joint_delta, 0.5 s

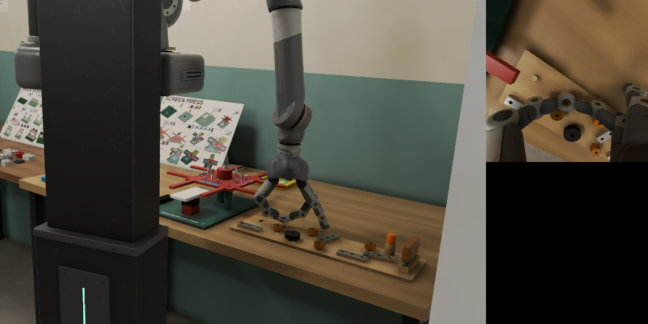R joints 26 64 -14 119 96 15 -64, 357 -252 834, 0 0 -100, 30 -95 0, 26, tips 0 -27 158, 30 105 171, 0 23 160, -30 105 172. Torso joints 974. Base. Camera -848 -532 1267, 92 31 -22, 33 -94 5

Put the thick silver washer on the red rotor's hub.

R505490505506483493516485t500506498i500494504m500491496r500494504 T501 B500500500
